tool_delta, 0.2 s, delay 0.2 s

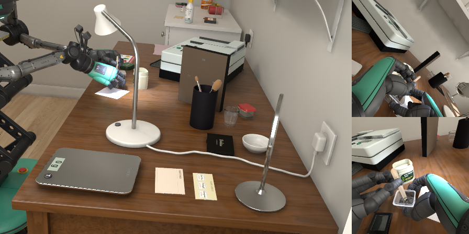R -189 510 1434, 23 70 67, 95 -2 -30, 32, tips 15 21 124, 24 67 125, 7 68 125, -10 43 56, -22 42 51. L -191 438 1452, 53 9 -84, -85 3 -53, 0, tips 15 -42 124, 23 -54 125, 7 -53 125, -11 -43 56, -22 -42 51. Base. Camera 529, 4 41 91, 100 -9 0

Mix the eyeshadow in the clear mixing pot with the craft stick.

R500500500500500500485t501521495i499490497m499490497r500499501l500500500 L498496501501498509500t500484494i499507497m499508496r500500500l500500500 B500500500
